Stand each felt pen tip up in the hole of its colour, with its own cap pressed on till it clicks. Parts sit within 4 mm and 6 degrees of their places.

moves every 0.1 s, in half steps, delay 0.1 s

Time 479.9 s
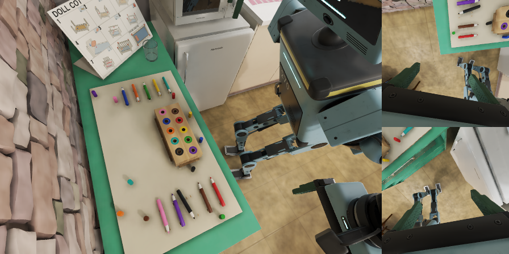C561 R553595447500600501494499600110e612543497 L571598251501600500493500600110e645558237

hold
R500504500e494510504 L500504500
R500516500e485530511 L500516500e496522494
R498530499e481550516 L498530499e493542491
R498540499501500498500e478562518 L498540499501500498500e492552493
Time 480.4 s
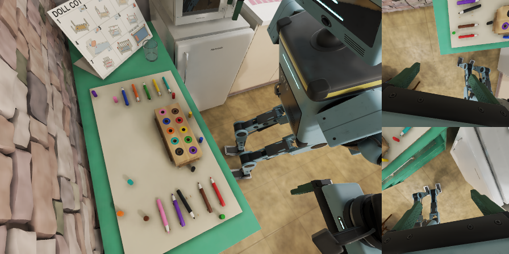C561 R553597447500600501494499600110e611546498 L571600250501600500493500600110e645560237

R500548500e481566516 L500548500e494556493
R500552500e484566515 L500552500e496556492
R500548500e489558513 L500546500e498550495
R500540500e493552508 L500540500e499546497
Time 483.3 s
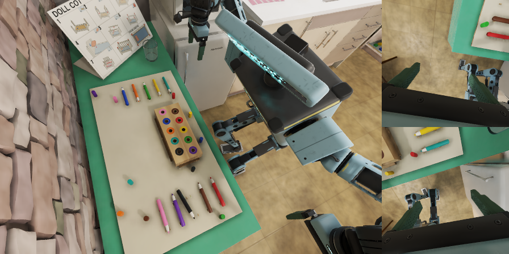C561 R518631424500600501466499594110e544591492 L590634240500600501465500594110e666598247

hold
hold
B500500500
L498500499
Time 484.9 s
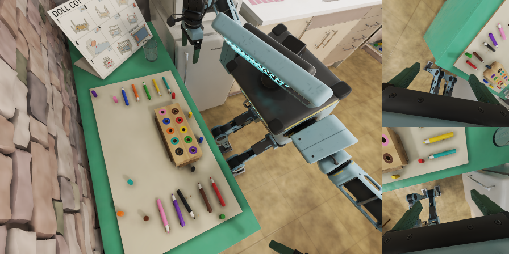C561 R511631418500600501460499592110e537591489 L577643229474591531427460556110e658622236

L414530490537466497500
L406530497538468493500e417552474
L397528504536470488500e409538481
L393520515533474486500e402526486
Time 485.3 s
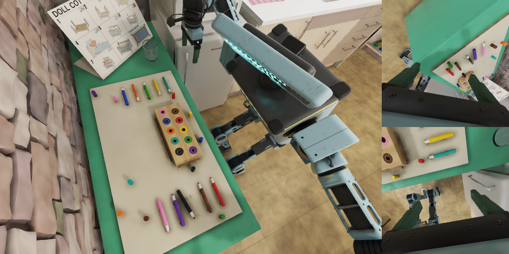C561 R512631419500600501460499592110e537591489 L561649226466582546417451527110e642634230

L393518522531476482500e401520493
L393514527528476479500e403512500
L395510534522476477500e404502505
L400504541518478476500e407494511
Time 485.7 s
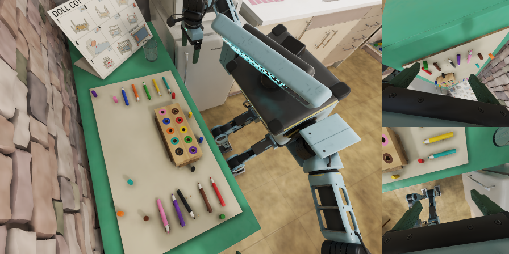C561 R511631418500600501460499592110e537591489 L534654231466573560408461495110e620639228

L406500543514482478500e409488515
L413496541511482478500e418484520
L421492541508482478500e424478522
L430490540504484480500e434478525
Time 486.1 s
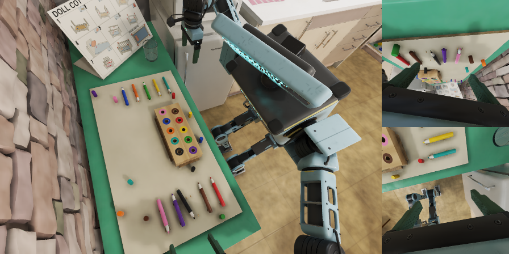C561 R511631418500600501460499592110e537591489 L514654240470572563405481477110e600636231

L439490538501486483500e442478525
L449490533500486484500e452474522
L458490528500488487500
L467490524499490492500
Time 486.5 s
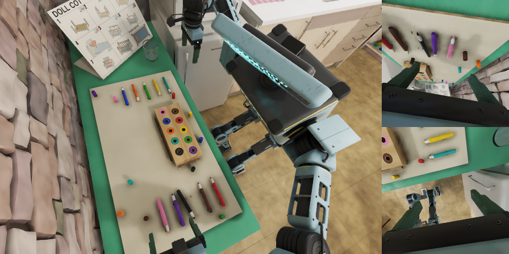C561 R511631419500600501460499592110e537591489 L500652248474575561406495466110e586631236

L476492519498492493500
L485494511
L493498505500498497500
hold
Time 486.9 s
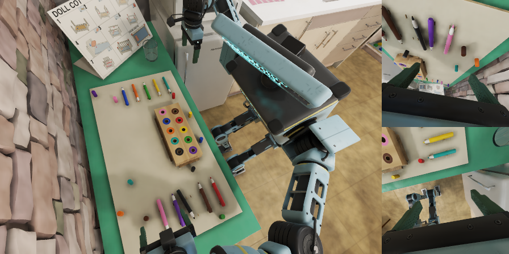C561 R511631419500600501460499592110e537591489 L494650252474577559408500461110e580629239

hold
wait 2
R503500497497502497500
R505502491493504496500
R508504488490506494500e505504507
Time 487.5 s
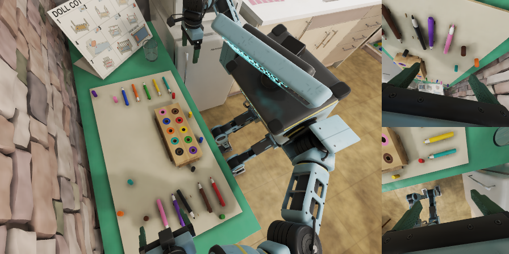C561 R512631418500600500461500592110e537592489 L494650252475577559408500460110e580628240

R511504483486508491500e508504509
R512502479482508490500e508508509
R515500473476510488500e508514512
R516498469473514485500e508516515
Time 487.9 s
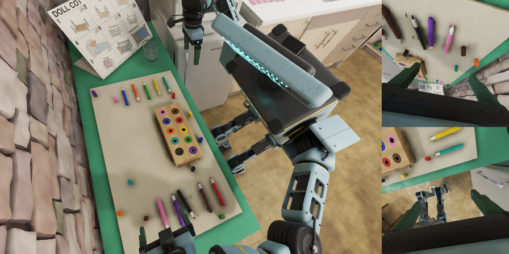C561 R514632415506599489466512593110e538593491 L494650252475577559408500460110e580628240

R517494465470518483500e510518516
R518490460466520479500e510520516
R518482457463522476500e510524516
R516476453461524472500e509526518
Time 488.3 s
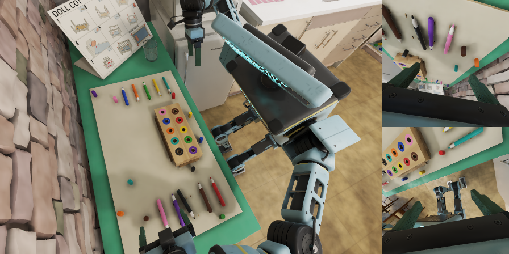C561 R518630407516593466481537591110e540597494 L494650252475577559408500460110e580628240

R513468451458526469500e507530516
R507458451456528465500e506534518
R502448452454530461500e504536517
R493440455452532457500e503540515
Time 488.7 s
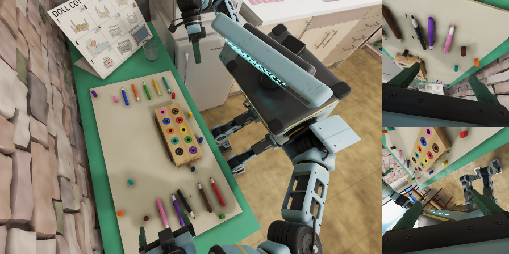C561 R521623396525572435510565575110e541603498 L494650252475577559408500460110e580628240

R485432459451532453500e501542514
R474428465450532447500e498542512
R462426473453534442500e497542510
R450428481454534437500e494542508
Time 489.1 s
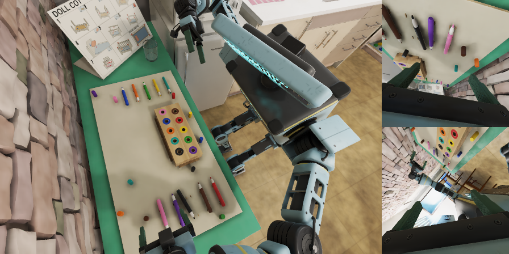C561 R518609387525533409551576541110e542611501 L494650252475577559408500460110e580628240

R438434490455532433500e488546505
R427444496456530429500
R416458500460530424500
R409476502463528419500
